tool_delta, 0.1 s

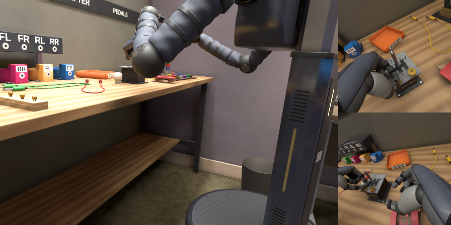R -34 -12 1230, -33 58 -75, -92 -1 40, 17, tips 15 25 125, 15 69 125, 6 44 74, -10 40 66, -21 39 60. L -131 39 1088, 17 94 29, 86 0 -52, 0, tips 18 -47 117, 15 -64 126, 7 -43 72, -10 -40 64, -21 -39 57. Base. Camera 882, 1 22 97, 100 -7 0

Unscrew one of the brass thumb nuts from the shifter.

R499501500500500500499t500500500i499500500m500500500r500500500l500500500 L499504512502499489501t497513506i501508498m500500500r500500500l500500500 B500500500
